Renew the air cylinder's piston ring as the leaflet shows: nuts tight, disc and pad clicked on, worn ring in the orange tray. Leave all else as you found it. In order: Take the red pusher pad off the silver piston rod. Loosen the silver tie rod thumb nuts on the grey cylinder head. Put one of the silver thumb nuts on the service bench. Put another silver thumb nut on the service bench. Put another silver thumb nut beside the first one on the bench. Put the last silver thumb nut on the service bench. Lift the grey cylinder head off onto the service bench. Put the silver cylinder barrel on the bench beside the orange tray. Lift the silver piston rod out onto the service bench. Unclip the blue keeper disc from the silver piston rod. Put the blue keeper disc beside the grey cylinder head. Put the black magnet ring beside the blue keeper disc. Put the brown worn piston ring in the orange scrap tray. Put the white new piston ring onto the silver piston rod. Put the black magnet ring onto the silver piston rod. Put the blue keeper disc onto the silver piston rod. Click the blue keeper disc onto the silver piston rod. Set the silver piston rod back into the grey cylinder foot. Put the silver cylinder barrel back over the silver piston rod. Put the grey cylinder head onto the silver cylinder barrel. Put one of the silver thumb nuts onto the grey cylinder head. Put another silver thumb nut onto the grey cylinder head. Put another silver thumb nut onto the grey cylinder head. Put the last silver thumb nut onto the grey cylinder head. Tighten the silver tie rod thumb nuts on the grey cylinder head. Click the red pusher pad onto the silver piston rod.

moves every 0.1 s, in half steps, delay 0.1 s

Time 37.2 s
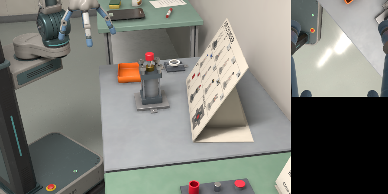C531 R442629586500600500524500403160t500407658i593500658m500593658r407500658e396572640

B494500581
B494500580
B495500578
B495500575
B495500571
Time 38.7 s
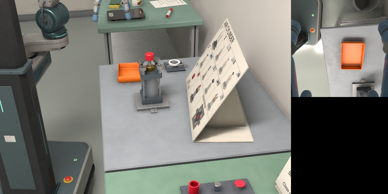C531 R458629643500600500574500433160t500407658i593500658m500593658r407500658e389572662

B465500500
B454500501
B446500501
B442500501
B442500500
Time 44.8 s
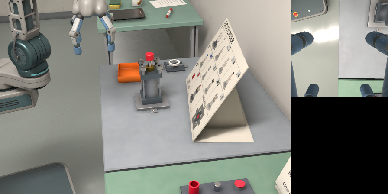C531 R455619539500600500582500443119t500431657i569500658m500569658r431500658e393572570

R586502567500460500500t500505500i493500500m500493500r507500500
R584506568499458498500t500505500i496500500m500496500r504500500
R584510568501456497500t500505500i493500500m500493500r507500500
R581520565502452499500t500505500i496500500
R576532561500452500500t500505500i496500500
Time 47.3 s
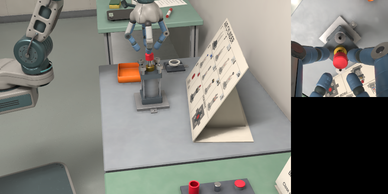C531 R495636566500600500599500512049t500464656i532500656m500532656r468500656e424581573

R506526499t500504500e511522450
R503530496t500505500i496500500m500496500r504500500e509526449
R496528497t500505500i497500500e501520466
R495520503t500509497i485500495m500486495r514500495
R497512504t500502500i498500500m500498500r502500500
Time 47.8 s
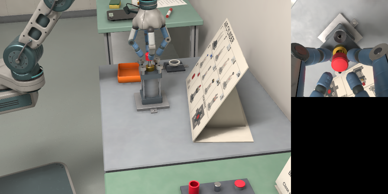C531 R496641565500600499599500512041t500469657i530500657m500530657r470500657e427586562

R498508501t500504501i496500501m500496501r504500501
Rt500506502i504500502r495500502
Rt500504501m500497501
R499500498t500505500m500495500
Rt500511494i480500491m500482491r520500491
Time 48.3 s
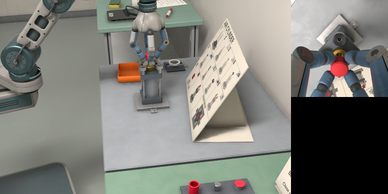C531 R496643566500600500599500512028t500477658i526500658m500524658r473500657e426587561

R502498499t500521488i465500481m500469481r535500482
R502484499t500525484i461500476m500463474r539500476
R502464499i466500478r534500479e494468547
R502450499r534500478e494466580
R498446501i465500477m500463474e501480575
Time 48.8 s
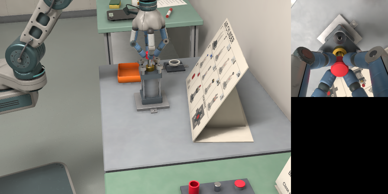C531 R496641565500600500599500513023t500479656i521500656m500522657r479500655e425584566

R498444505i464500476m500462473r535500477e509498538
R501452502500502500500t500524485i464500475m500461472r536500476
R490480507498506501500
R475512527498510501500
R464540544500512500500
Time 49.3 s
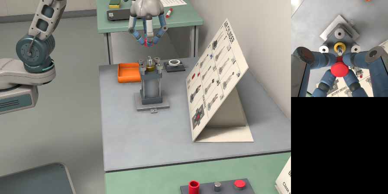C531 R495630566500600500599500511023t500480656i521500656m500522657r479500655e425581576

R453558554500514500500t500525485i463500474m500460471r537500475
R446566559500516500500
R445568560500518500500
R450574553500518500500
R457582545501518502500
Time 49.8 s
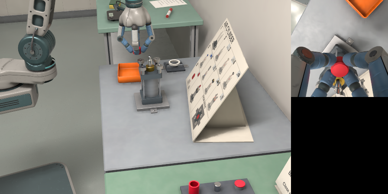C531 R483645580501600500600499497023t500480656i521500656m500522657r479500655e411574583

R467590534501516502500
R480596519500518500500
R489602510500518500500
R495602504500516500500
R498590501500512500500
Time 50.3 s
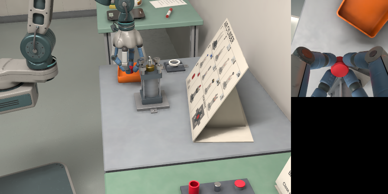C531 R476670588500600499598500480023t500480656i521500656m500522657r479500655e410574587

R499570498502508499500
R502548499
R501528497t500524486m500460470r537500474
R500514500t500513494i480500489m500478488r520500489
Rt500501500i499500500m500500501r500500501
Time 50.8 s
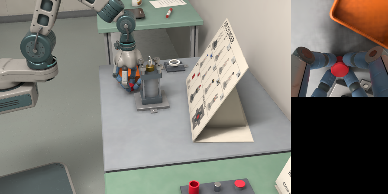C531 R476687588500600500597500474023t500480656i521500656m500522657r479500655e419577587

R500502500t500498500i502500500m500502500r498500500
Rt500496500i504500500m500504500r496500500
R500502500t500493500i507500500m500508499r493500500
Rt500491500i509500500m500509499r491500500
Rt500494501i506500501m500506500r494500501
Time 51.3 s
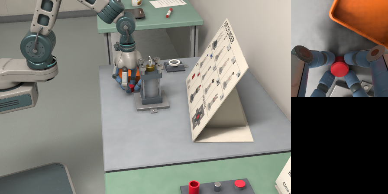C531 R476687588500600500597500474032t500475657i525500656m500526657r475500656e419577587

R500496500m500502500r497500501
R500476500
R500454500t500496500i504500501m500503500r496500501
R500440500500504500500
R500436500500508500500t500494500i506500500m500506500r494500500
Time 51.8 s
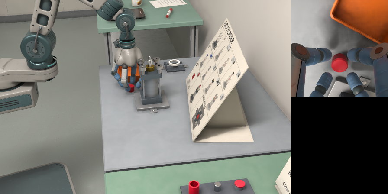C531 R476683588500600500597500474044t500468658i532500657m500532657r468500657e416576587

R500436500500510500500t500495500i505500500m500505500r495500500
R500436500500510500500t500495500i506500500m500506500r494500500
R500436500498510501500t500494500i506500500m500506500r494500500
R500434500499510503500t500495500i506500500m500506500r494500500
R504436500501510502500t500494500i507500500m500507500r493500500
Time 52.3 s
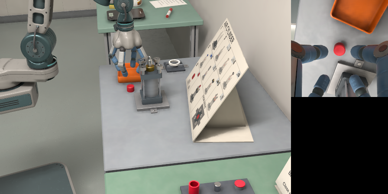C531 R476665588501600500594499466061t500460657i540500658m500540657r460500658e408574588

R511442499500510500500t500495500
R523448498500510500500t500493500i507500500m500507500r493500500
R536454496500510500500
R548460493500510500500t500493500i507500500m500507500r493500500
R552464493500510500500
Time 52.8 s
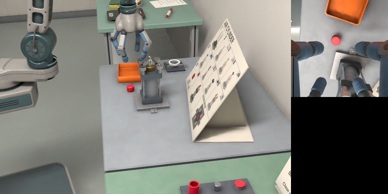C531 R480650588500600500591500458078t500451658i548500657m500548657r452500657e408574588

R554466492500510500500t500493500i508500500m500508500r492500500
R552468488500510500500
R545474474500510500500t500493500i508500500m500508500r492500500
R535480457500510500500
R521490432500512500500t500492500i508500500m500508500r492500500
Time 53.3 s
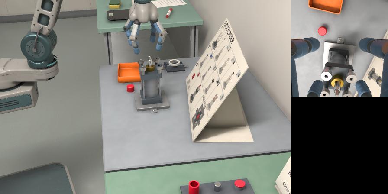C531 R493641584500600500586500449096t500442658i557500658m500557657r443500658e421578587

R510498420500514500500t500495500
R505510427499514498500t500494500i506500500m500506500r494500500
R502522445499510498500t500498500i503500500m500503500r497500500
R500534473500506500500
R501540493500504500500i499500500m500499500r501500500
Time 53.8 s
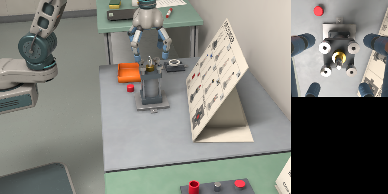C531 R496642567500600500580500440113t500434658i566500658m500566657r434500658e425580579

R500540500t500504500i493500500m500493500r507500500
R501534502t500501500i499500500m500499500r501500500
R500520500t500506500i492500500m500492500r508500500
Rt500499500i502500500m500502500r498500500
Rt500499500
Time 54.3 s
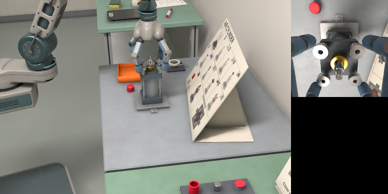C531 R496651566500600500579500439107t500436658i562500658m500562657r437500658e425580579

Ri503500500r497500500
hold
R500500500500522500500t500512500i489500500m500488500r511500500
R499500498500558500500
R500500500500566500500t500512500i488500500m500488500r511500500e498500501
R500500500500542500500t500500499i499500500m500498500r501500500
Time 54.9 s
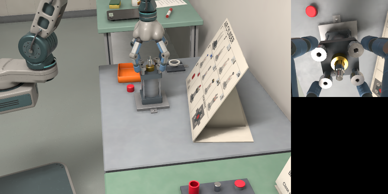C531 R496651566500600500566500425098t500442658i559500658m500559658r441500658e425580580

R499500498500494500500t500501499i495500499m500494499r505500499
R500500500500440500500t500511498i483500497m500483497r517500497
R500500500500406500500t500512499i485500498m500485498r516500498
R500500500500392500500t500507500i490500499m500491499r509500499
R501500502500414500500t500499500i500500499m500501500r498500500
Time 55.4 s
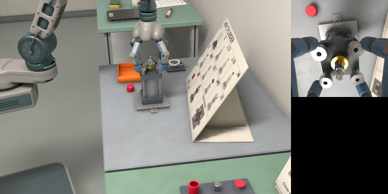C531 R496651565500600500578500437099t500441657i560500658m500559658r442500658e425580578

R501500502500458500500t500493500i506500500m500506500r493500500
R499500503500510500500t500490500i510500500m500510500r489500500
R500500500500558500500t500494500i507500500m500507500r493500500
R500500500500588500500t500512500i488500500m500489500r511500500
R500500500500598500500t500512500i488500500m500488500r512500500
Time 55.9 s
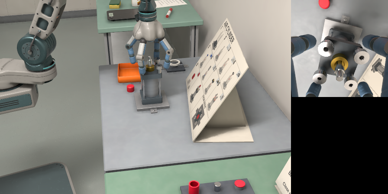C531 R496651566500600500589500454109t500436658i564500658m500563658r436500658e425580578

R499500498500580500500t500512500i488500500r511500500
R499500498500544500500t500500499i498500499m500497499r502500499
R499500498500494500500t500501499i495500499m500494499r504500499
R500500500500440500500t500512498i482500497m500482497r517500497
R500500500500406500500t500512499i483500498m500484498r516500498
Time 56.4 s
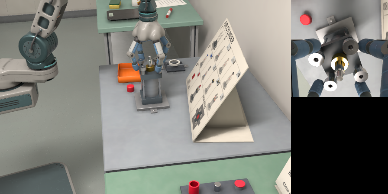C531 R496651566500600500555500416090t500445657i554500657m500554657r445500657e425580580

R501500502500392500500t500508500i490500499m500491499r509500499
R501500502500412500500t500499500i500500499m500501500r499500500
Rt500493500i506500500m500506500r494500500
R500500500500510500500t500490500i511500500m500510500r490500500
R498500501500558500500t500494500i507500500m500507500r493500500
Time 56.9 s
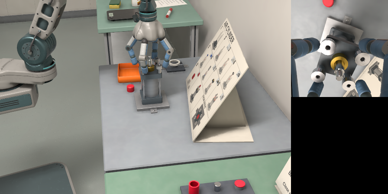C531 R496651566500600500596500471097t500441658i557500657m500557658r443500658e425580577

R500500500500586500500t500512500i488500500m500489500r512500500
R500500500500596500500t500512500i488500500m500489500r512500500
R499500498500580500500t500512500i488500500m500489500r512500500
R499500498500546500500t500500499i497500499m500497499r502500499
R499500498500494500500t500501499i494500499m500494499r505500499
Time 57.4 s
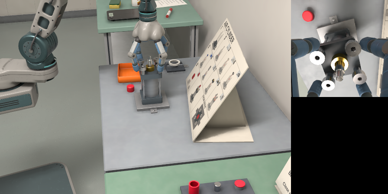C531 R496651566500600500556500417092t500445658i556500658m500556658r445500658e425580580

R500500500500440500500t500512498i482500497m500482497r517500497
R500500500500406500500t500513499i483500498m500484498r516500498
R501500502500392500500t500508500i489500499m500491499r510500499
R502500504500412500500t500499500i499500500m500501500r498500500
Rt500493500i505500500m500506500r493500500
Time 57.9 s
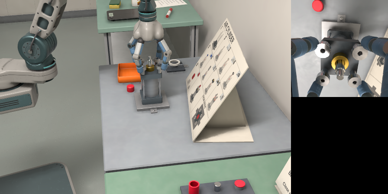C531 R496651565500600500589500454096t500443658i559500658m500558658r443500658e425580578

R500500500500510500500t500489500i510500500m500510500r489500500
R499500498500558500500t500494500i507500500m500507500r492500500e500500500
R500500500500586500500t500511500i489500500m500489500r511500500
R500500500500598500500t500512500i489500500m500489500r511500500
R500500500500580500500t500511500i489500500m500489500r511500500
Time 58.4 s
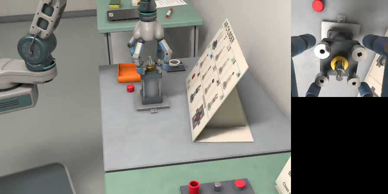C531 R496651566500600500579500439106t500437658i562500658m500562658r437500658e425580578

R499500498500544500500t500500499i498500499m500498499r502500499
R499500498500494500500t500501499i495500499m500495499r505500499
R500500500500440500500t500512498i482500497m500482497r518500497
R500500500500406500500t500512499i484500498m500483498r516500498
R498500501500392500500t500508500i490500499m500491499r510500499
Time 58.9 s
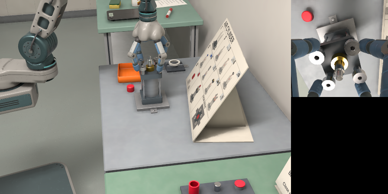C531 R496651565500600500565500424094t500442657i556500658m500556658r444500657e425580579

R500500500500414500500t500498500i500500499m500501500r499500500
R501500502500458500500t500493500i506500500m500506500r493500500
R501500502500510500500t500489500i510500500m500510500r489500500
R500500500500558500500t500494500m500507500r493500500
R499500498500586500500t500512500i489500500m500489500r511500500
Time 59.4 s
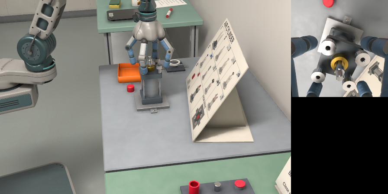C531 R496651566500600500594500466105t500437658i561500658m500562658r438500658e425580577

R499500498500598500500t500512500i489500500m500489500r511500500
R500500500500580500500t500511500i488500500m500489500r511500500
R502500499500544500500t500500499i498500499m500498499r502500499
R499500498500494500500t500501499i495500499m500495499r505500499
R500500500500440500500t500512498i483500497m500483497r518500497
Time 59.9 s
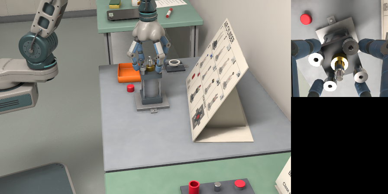C531 R496651565500600500551500414089t500446658i554500658m500554658r446500658e425580580

R500500500500406500500t500512499i484500498m500484498r516500498
R500500500500392500500t500508500i490500499m500491499r509500499
R501500502500412500500t500498500i499500500m500501500r498500500
Rt500493500i505500500m500506500r492500500
R501500502500510500500t500489500i509500500m500510500r489500500
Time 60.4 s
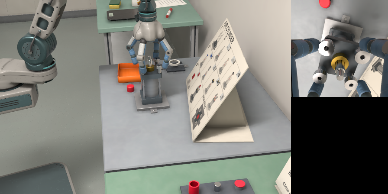C531 R496651565500600500594500467091t500445658i556500657m500556658r445500658e425580578

R500500500500558500500t500495500i507500500m500507500r493500500
R500500500500586500500t500512500i489500500m500489500r511500500
R500500500500596500500t500512500i488500500m500489500r511500500
R500500500500580500500t500512500m500489500r511500500e500500504
R499500498500546500500t500500499i498500499m500498499r502500499
